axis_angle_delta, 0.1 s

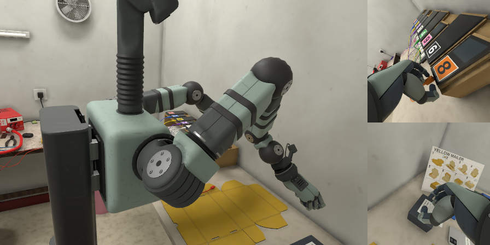R 525 -263 202, 49 -1 -87, 0 -100 1, 11, tips 14 23 91, 15 56 92, 5 36 62, -8 34 55. L 591 321 102, 7 1 -100, 10 -99 0, 12, tips 13 -22 90, 14 -57 91, 5 -36 60, -8 -34 53. Base. Camera -139 -573 647, 50 80 -33, 86 -51 8

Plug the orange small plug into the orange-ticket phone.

right position: 0.0 0.0 0.0; gripper: 1.1; thumb: 0.0 0.0 0.0; index: 0.0 0.0 0.0; middle: 0.0 0.0 0.0; ring: 0.0 0.0 -0.1
left position: -0.1 0.0 0.0; rotation: 0.01 -0.96 -0.28 1.8; gripper: 1.0; thumb: 0.1 -0.1 0.0; index: 0.0 0.1 0.0; middle: 0.0 0.0 0.2; ring: 0.0 0.0 0.2
base: 0.0 0.0 0.0
